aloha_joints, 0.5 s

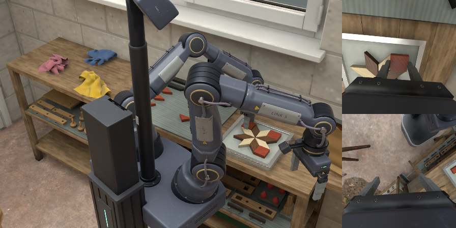R joints 47 -18 -5 108 -14 74 -25, 180 -473 301, -1 0 -100, 44 90 0, 110. L joints -18 65 5 70 -28 56 -39, 554 1 46, -1 0 -100, 98 21 -1, 49. Torso joints 491. Base. Camera -657 -836 1174, 53 60 -60, 73 -68 -3
[-0.306, 1.140, 0.088, 1.222, -0.497, 0.971, -0.689, 0.44, 0.828, -0.313, -0.093, 1.885, -0.250, 1.297, -0.428, 1.00, 0.491, 0.000, 0.000, 0.000]

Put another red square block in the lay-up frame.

[-0.308, 1.144, 0.087, 1.221, -0.497, 0.971, -0.686, 0.58, 0.828, -0.313, -0.093, 1.885, -0.250, 1.297, -0.428, 1.00, 0.491, 0.000, 0.000, 0.000]
